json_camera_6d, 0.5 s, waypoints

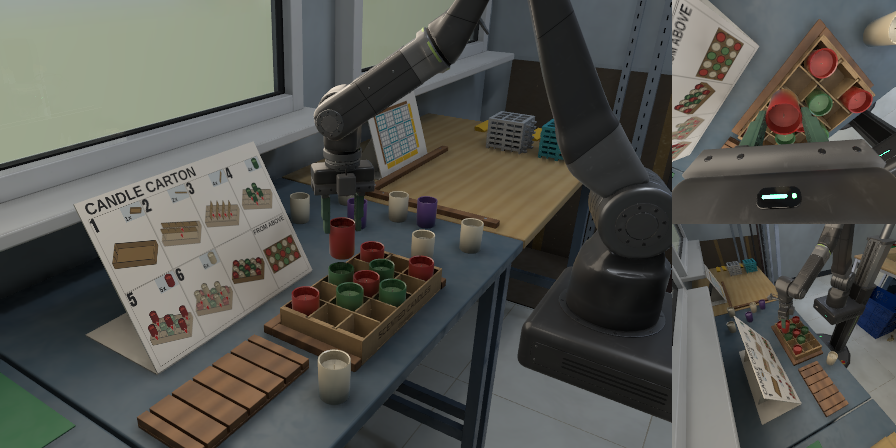R 12 2 1132, 0 91 42, 98 -8 17, 49. Base. Camera 625, 1 -91 -41
{"arm": {"position": [0.012, 0.002, 1.132], "rotation": [-0.185, -0.414, 0.891, 0.983, -0.078, 0.168], "gripper": 0.049}, "base": [0.000, 0.000, 0.000]}

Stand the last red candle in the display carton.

{"arm": {"position": [0.041, 0.091, 0.974], "rotation": [-0.177, -0.408, 0.896, 0.984, -0.069, 0.163], "gripper": 0.041}, "base": [0.000, 0.000, 0.000]}
